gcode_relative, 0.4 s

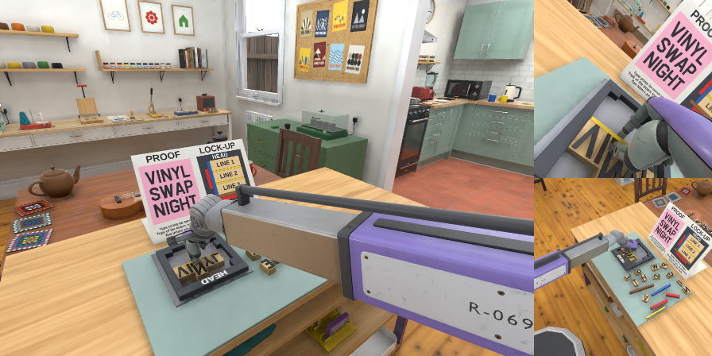R 797 293 34, -3 -2 -100, 99 14 -3, 0, tips 16 41 122, 16 62 122, 6 33 74, -8 29 67, -17 31 59. Base. Camera 144 388 550, 83 -40 -38, -43 -90 1

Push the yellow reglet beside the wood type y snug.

G91 G1 X3.3 Y1.1 Z2.8 A0.0 B0.0 C0.0 S4.4
M100 (thumb) -0.9 -10.2 0.0
M100 (index) -0.6 1.8 0.6
M100 (middle) -0.1 1.8 7.6
M100 (ring) -0.8 1.1 8.1
M100 (little) -1.3 -0.2 5.1
